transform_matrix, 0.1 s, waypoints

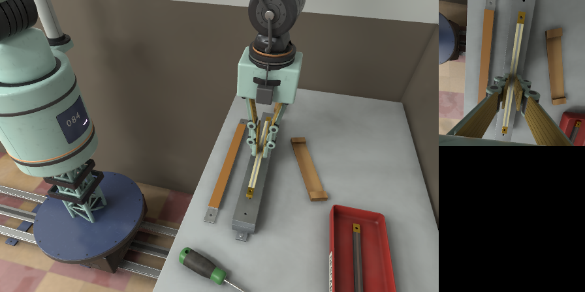R 766 -80 81, 0 1 -100, 100 1 0, 13. Camera 815 -641 600, -20 70 -68, 96 27 -1
matrix: -0.006 1.000 0.003 0.766 1.000 0.006 0.005 -0.080 0.005 0.003 -1.000 0.081; gripper: 0.013

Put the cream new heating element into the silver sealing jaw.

matrix: -0.008 1.000 -0.002 0.766 1.000 0.008 0.002 -0.080 0.002 -0.002 -1.000 0.081; gripper: 0.000
